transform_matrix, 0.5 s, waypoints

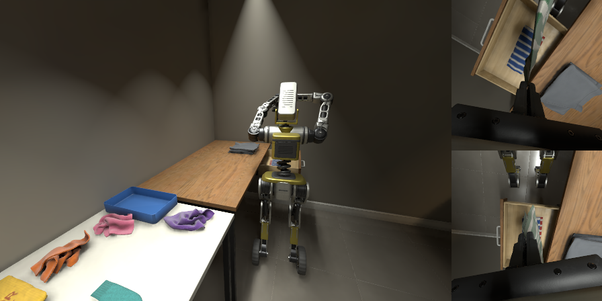R 300 -4 1171, 0 0 -100, -24 97 0, 3. L 540 55 1171, 0 0 -100, -24 97 0, 3. Base. Camera -1349 63 1430, 92 26 -29, 26 -97 -3
right matrix: -0.970 -0.243 0.002 0.300 -0.243 0.970 -0.002 -0.004 -0.002 -0.002 -1.000 1.171; gripper: 0.003
left matrix: -0.970 -0.244 -0.002 0.540 -0.244 0.970 0.001 0.055 0.001 0.002 -1.000 1.171; gripper: 0.003
base: 0.000 0.000 0.000

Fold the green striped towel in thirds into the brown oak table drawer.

right matrix: -0.970 -0.242 0.001 0.301 -0.242 0.970 -0.001 -0.004 -0.001 -0.001 -1.000 1.171; gripper: 0.006
left matrix: -0.970 -0.244 -0.002 0.540 -0.244 0.970 0.002 0.054 0.002 0.003 -1.000 1.171; gripper: 0.005
base: 0.103 -0.004 -0.086
